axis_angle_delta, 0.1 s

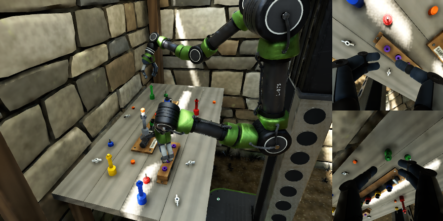R 678 -441 978, 0 0 -100, -58 -81 0, 46, tips 0 -32 145, 12 31 147, -12 31 147. L 386 228 902, 0 1 -100, 57 -83 0, 30, tips 0 24 129, 12 -23 131, -12 -23 131. Base. Camera 176 835 1476, 26 -83 -50, -96 -27 -5

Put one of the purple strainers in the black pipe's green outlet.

right position: 0.0 0.0 -2.7; gripper: 4.6; thumb: 0.0 0.0 0.0; index: 0.0 0.0 0.0; middle: 0.0 0.0 0.0
left position: 0.0 0.0 -2.6; gripper: 3.0; thumb: 0.0 0.0 0.0; index: 0.0 0.0 0.0; middle: 0.0 0.0 0.0
base: 0.0 0.0 0.0
